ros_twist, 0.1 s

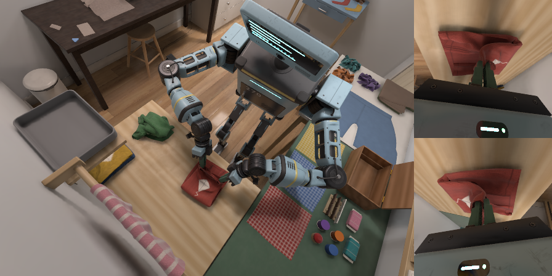R 553 -48 840, 32 39 -86, -93 -2 -36, 7. L 560 70 845, 34 -38 -86, 93 3 35, 4. Base. Camera 874 50 1709, -46 -17 -87, -56 81 14

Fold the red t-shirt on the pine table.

right_twist: {linear: {x: -0.043, y: -0.002, z: -0.047}, angular: {x: 0.00, y: -0.53, z: -0.01}}
right_gripper: {position: 0.007}
left_twist: {linear: {x: -0.043, y: 0.001, z: -0.055}, angular: {x: -0.02, y: -0.47, z: 0.01}}
left_gripper: {position: 0.000}
cmd_vel: {linear: {x: 0.000, y: 0.000}, angular: {z: 0.00}}
